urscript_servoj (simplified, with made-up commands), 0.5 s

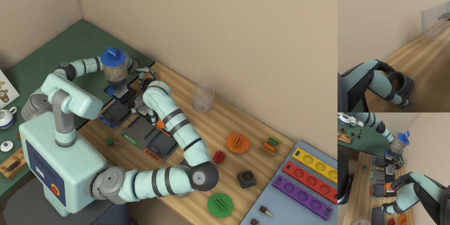R joints 117 79 -56 124 151 -102 58, 364 -133 402, -14 -18 -97, 58 78 -23, 46, tips 13 10 104, 18 69 105, 3 69 105. L joints 66 53 -57 60 113 -45 12, 678 247 37, -8 -42 -91, -98 20 0, 70, tips 12 2 105, 18 -80 105, 3 -81 106. Torso joints 167. Base. Camera -143 -721 1478, 42 42 -80, 70 -71 -1
right: servoj([2.0496, 1.3766, -0.9821, 2.1569, 2.6389, -1.7724, 1.0045])
right: rq_move(108)
right: set_thumb([0.013, 0.010, 0.104])
right: set_index([0.018, 0.069, 0.105])
right: set_middle([0.003, 0.069, 0.105])
left: servoj([1.1460, 0.9163, -0.9908, 1.0394, 1.9695, -0.7802, 0.2147])
left: rq_move(33)
left: set_thumb([0.012, 0.002, 0.105])
left: set_index([0.018, -0.080, 0.105])
left: set_middle([0.003, -0.081, 0.106])
set_torso([0.167])
set_base([0.000, 0.000, 0.0000])

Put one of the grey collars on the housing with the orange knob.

right: set_middle([0.003, 0.068, 0.106])
left: servoj([1.1463, 0.9166, -0.9912, 1.0401, 1.9691, -0.7800, 0.2156])
left: rq_move(81)
left: set_thumb([0.013, -0.006, 0.105])
left: set_index([0.018, -0.071, 0.105])
left: set_middle([0.003, -0.073, 0.106])
set_base([0.000, 0.000, -0.0002])
